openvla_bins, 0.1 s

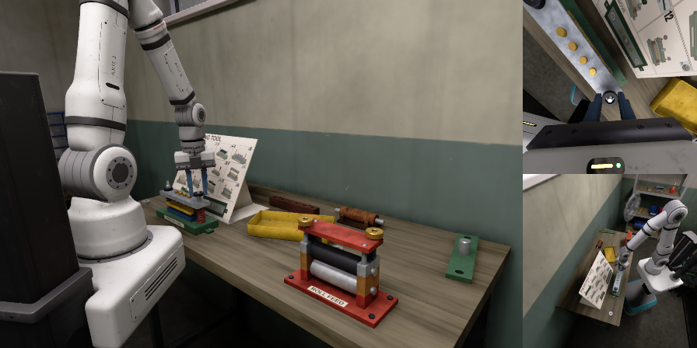R -187 51 961, 5 97 25, 97 -11 22, 29. Base. Camera 402, -5 -97 -25

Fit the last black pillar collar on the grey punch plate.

128 132 129 128 128 128 0 128 128 128
